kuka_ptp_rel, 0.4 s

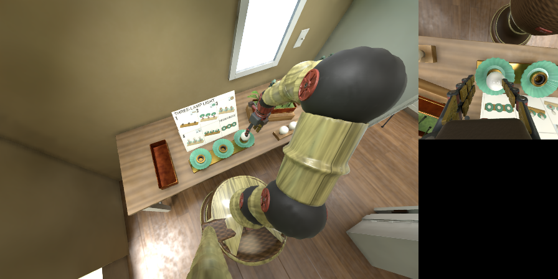R joints 24 -4 35 111 1 37 135, 422 -172 176, 2 0 -100, -34 94 -1, 66. Torso joints 248. Base. Camera 37 178 901, 46 -10 -88, -21 -98 0

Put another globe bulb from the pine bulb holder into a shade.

PTP_REL {A1 10.52, A2 4.35, A3 -1.02, A4 -5.14, A5 -0.04, A6 1.88, A7 -26.50}
GRIP(70.9)
